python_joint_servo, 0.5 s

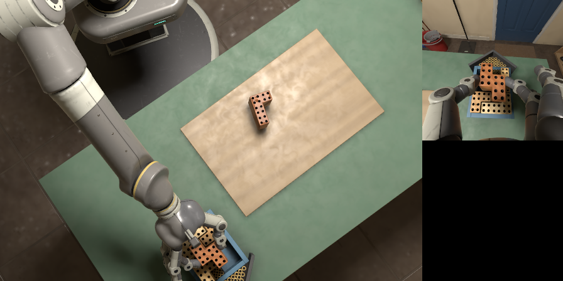R joints 37 31 38 110 35 2 27, 756 14 154, 69 22 -69, 30 -95 -1, 48, tips 0 -37 175, 30 95 176, 0 34 177, -30 95 177. Torso joints 661. Base. Camera 675 68 1355, -14 4 -99, 33 94 -1
arm.servo_j([0.639, 0.543, 0.669, 1.918, 0.607, 0.042, 0.474])
arm.gripper.move(0.048)
arm.move_thumb(0.000, -0.037, 0.175)
arm.move_index(0.030, 0.095, 0.176)
arm.move_middle(0.000, 0.034, 0.177)
arm.move_ring(-0.030, 0.095, 0.177)
torso.move(0.661)
base.move(0.000, 0.000, 0.000)

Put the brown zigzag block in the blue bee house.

arm.servo_j([0.654, 0.574, 0.692, 1.925, 0.607, 0.006, 0.471])
arm.gripper.move(0.034)
arm.move_thumb(0.000, -0.011, 0.167)
arm.move_middle(0.000, -0.006, 0.162)
